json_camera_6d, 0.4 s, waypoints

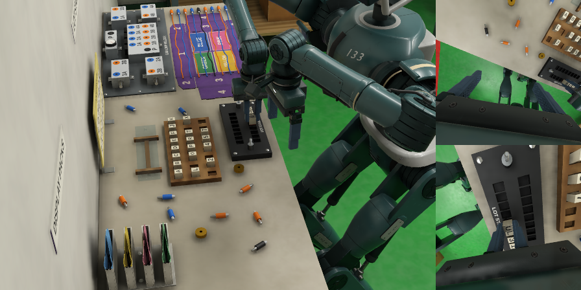R 97 -82 1763, 2 78 62, -99 10 -9, 19. L 146 -38 1398, 2 78 62, -31 -59 75, 110. Base. Camera 1083, -2 -78 -62
{"right": {"position": [0.097, -0.082, 1.763], "rotation": [0.134, 0.617, -0.776, -0.991, 0.096, -0.094], "gripper": 0.019}, "left": {"position": [0.146, -0.038, 1.398], "rotation": [-0.951, 0.206, -0.232, -0.310, -0.589, 0.747], "gripper": 0.110}, "base": [0.000, 0.000, 0.000]}

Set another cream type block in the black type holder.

{"right": {"position": [0.097, -0.075, 1.769], "rotation": [0.137, 0.617, -0.775, -0.990, 0.097, -0.098], "gripper": 0.000}, "left": {"position": [0.145, -0.038, 1.398], "rotation": [-0.951, 0.206, -0.232, -0.310, -0.589, 0.747], "gripper": 0.110}, "base": [-0.001, 0.000, 0.000]}
